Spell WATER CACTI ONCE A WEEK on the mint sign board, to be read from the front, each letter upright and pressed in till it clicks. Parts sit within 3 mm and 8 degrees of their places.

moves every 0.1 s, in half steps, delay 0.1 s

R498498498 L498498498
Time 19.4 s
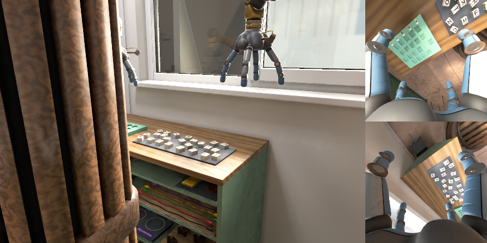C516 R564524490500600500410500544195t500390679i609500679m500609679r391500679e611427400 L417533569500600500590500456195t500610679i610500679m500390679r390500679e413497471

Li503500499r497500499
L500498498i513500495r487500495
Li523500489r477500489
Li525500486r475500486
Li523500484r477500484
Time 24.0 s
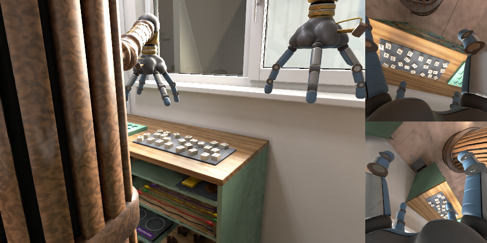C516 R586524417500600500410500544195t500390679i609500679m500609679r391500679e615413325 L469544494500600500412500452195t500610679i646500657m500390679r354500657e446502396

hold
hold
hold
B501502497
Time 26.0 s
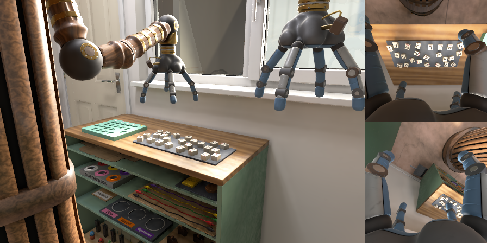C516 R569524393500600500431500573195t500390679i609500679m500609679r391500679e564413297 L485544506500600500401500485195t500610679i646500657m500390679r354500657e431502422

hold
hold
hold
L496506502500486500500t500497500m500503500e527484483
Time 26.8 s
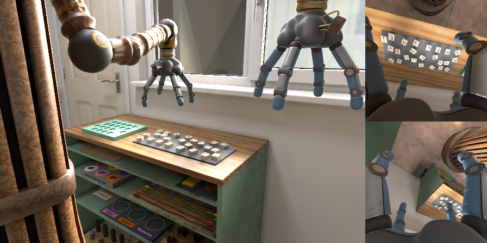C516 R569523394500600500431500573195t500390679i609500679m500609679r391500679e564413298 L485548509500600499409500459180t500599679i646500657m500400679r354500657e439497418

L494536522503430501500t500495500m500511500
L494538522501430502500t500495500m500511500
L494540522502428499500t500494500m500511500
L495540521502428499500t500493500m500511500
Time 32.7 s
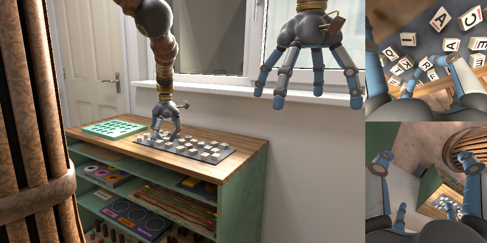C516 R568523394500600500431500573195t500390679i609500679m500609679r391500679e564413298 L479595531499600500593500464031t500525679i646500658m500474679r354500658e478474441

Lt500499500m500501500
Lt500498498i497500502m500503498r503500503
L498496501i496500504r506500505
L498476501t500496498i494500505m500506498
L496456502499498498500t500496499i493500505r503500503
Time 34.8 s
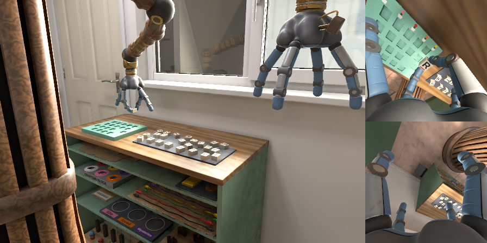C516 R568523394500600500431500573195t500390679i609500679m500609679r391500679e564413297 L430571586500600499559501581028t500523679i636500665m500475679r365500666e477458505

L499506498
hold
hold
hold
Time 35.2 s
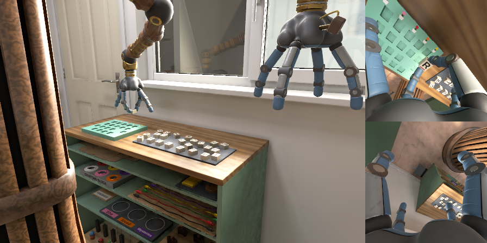C516 R569524394500600500431500573195t500390679i609500679m500609679r391500679e564413297 L430572587500600500558500581028t500523679i636500665m500475679r365500666e477459505

hold
hold
L497500499
L499500498
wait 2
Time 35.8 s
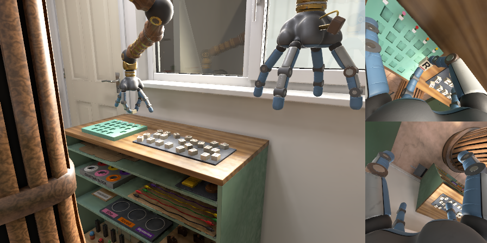C516 R568523394500600500431500573195t500390679i609500679m500609679r391500679e564413298 L430573587500600500558500581028t500523679i636500665m500475679r365500666e477459505

hold
L497514499500498500500
L499528498
L501542497500498500500
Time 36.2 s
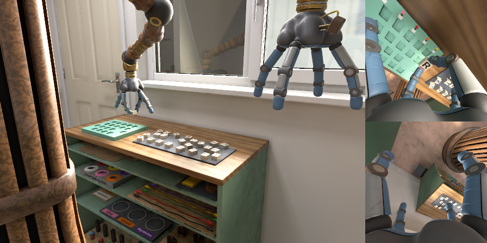C516 R568523394500600500431500573195t500390679i609500679m500609679r391500679e564413298 L430575587500600500558500582028t500523679i636500665m500475679r365500666e476460505

L503550496
L501546497500498500500
L501532497
L499520498
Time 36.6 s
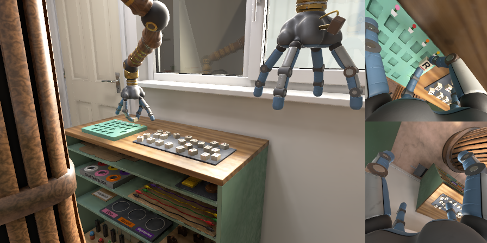C516 R568523394500600500431500573195t500390679i609500679m500609679r391500679e564413297 L431585586500600499557501582028t500523679i636500665m500475679r365500666e473464505

L497514499
L497508499
hold
hold
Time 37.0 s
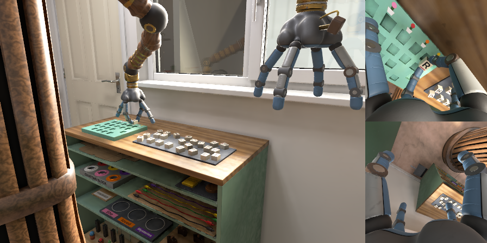C516 R568523394500600500431500573195t500390679i609500679m500609679r391500679e564413297 L431588586500600499557501583028t500523679i636500665m500475679r365500666e471466505

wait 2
L498512501
L496522502502500499500
L496520500e490504508
L498514501
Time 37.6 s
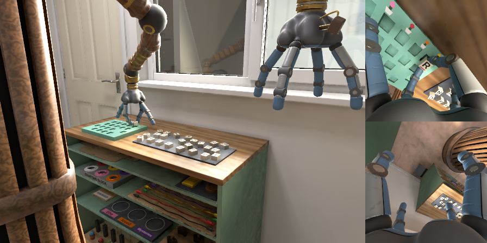C516 R569523394500600500431500573195t500390679i609500679m500609679r391500679e564413297 L431590586500600500556500583028t500523679i636500665m500475679r365500666e470467505

L498510501
L496508497
hold
hold
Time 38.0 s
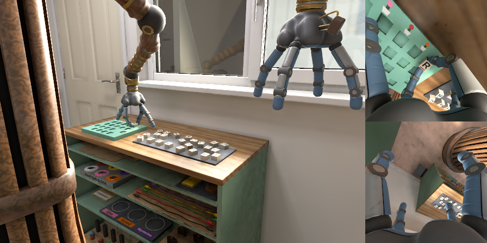C516 R568523394500600500431500573195t500390679i609500679m500609679r391500679e564413298 L431593586500600500556500583028t500523679i636500665m500475679r365500666e469468506

hold
L498502501t500499500m500503499
Lt500501500m500501500
Lm500499500
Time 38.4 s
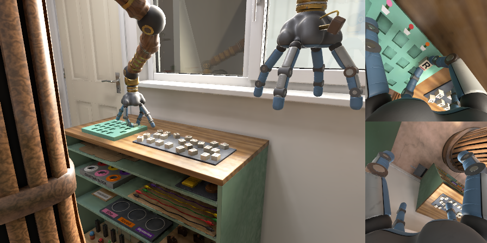C516 R568523394500600500431500573195t500390679i609500679m500609679r391500679e564413298 L431593586500600500557500583029t500523679i636500665m500475680r365500666e469468506

Lt500501500m500498500
Lt500502500m500497500
L497498499t500503500m500496500
L497482499
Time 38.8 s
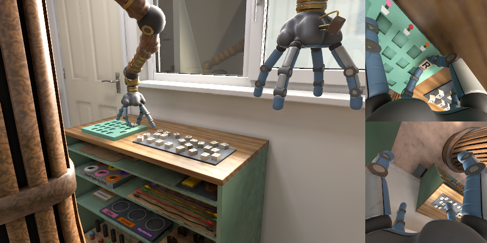C516 R568523394500600500431500573195t500390679i609500679m500609679r391500679e564413298 L431593586500600500557500582032t500525680i636500665m500474680r365500666e469468506

L497466499500502500500t500500499i504500497m500501500r496500497
L503466496500516500500t500498499i506500495r493500495
L510474492500532500500i508500494m500503499r493500495
L515478490500550500500i506500495r494500496
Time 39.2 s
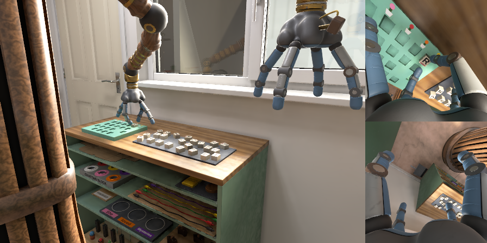C516 R568523394500600500431500573195t500390679i609500679m500609679r391500679e564413298 L432588586500600501561500579035t500526679i639500663m500472680r362500663e472466504

L520480487498566501500i504500497r495500496
L521482484498574501500i501500499
L523482483499578498500i503500497e503520460
L524490482499580498500i502500498e499522462
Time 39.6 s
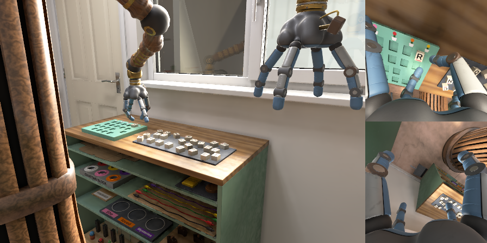C516 R569523394500600500431500573195t500390679i609500679m500609679r391500679e564413298 L436583583499600500591501542032t500525679i644500660m500474679r355500658e473470495

L523496483500580500500i503500498
L523500483500580500500i503500497
L524500482499578498500i502500498
L524500482499578498500
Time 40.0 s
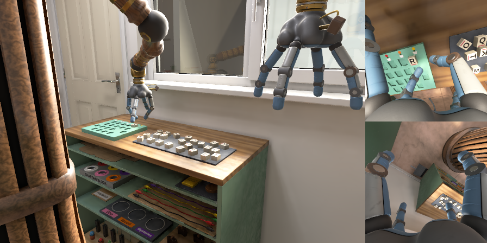C516 R568523394500600500431500573195t500390679i609500679m500609679r391500679e564413298 L442581579499600501598501481032t500525679i645500658m500474679r354500658e472476485

L524500482499580498500e481530465
L523500483500580500500
L523498483500578500500
L524500482499578498500
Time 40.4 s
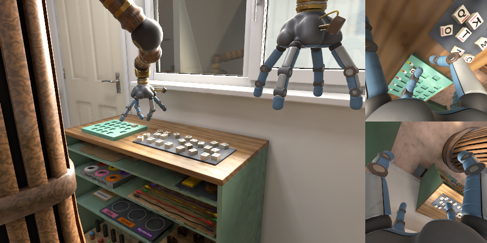C516 R568523394500600500431500573195t500390679i609500679m500609679r391500679e564413298 L448581575499600501568501427032t500525679i646500657m500474679r354500658e467484476

L524500482499580498500
L523500483499580498500e467528477
L523500483499580498500e468526479
L524498482500578500500
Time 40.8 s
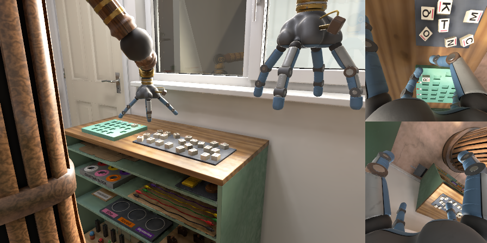C516 R568523394500600500431500573195t500390679i609500679m500609679r391500679e564413298 L454581571500600500513500401032t500525679i646500657m500474679r354500658e459492469

L524498482500578500500
L524500482499580498500
L523502483499580498500e459524493
L524506485499578498500e463520495
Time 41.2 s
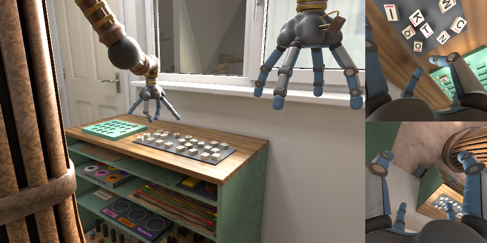C516 R569523394500600500431500573195t500390679i609500679m500609679r391500679e564413298 L461581567499600501452500412032t500525679i646500657m500474679r354500658e449499464

L525514484499576498500e461520499
L521518484499570498500e463518502
L516518487499560498500e470512503
L510518490500544500500e480508504
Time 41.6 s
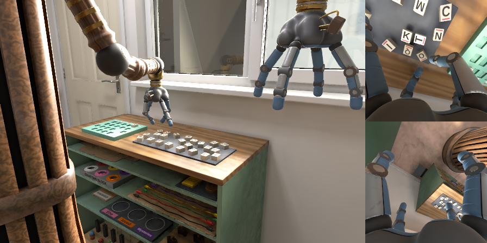C516 R568523394500600500431500573195t500390679i609500679m500609679r391500679e564413298 L466584563500600500411500454032t500525679i646500657m500474679r354500658e440503463

L508520493500528500500e489504504
L503516496499514498500e497502504
L499512498
hold
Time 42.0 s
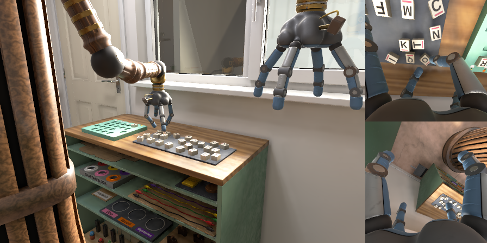C516 R568523394500600500431500573195t500390679i609500679m500609679r391500679e564413298 L469588562499600500403499477032t500525679i646500657m500474679r354500658e436505463

hold
L496498502
hold
L498504501
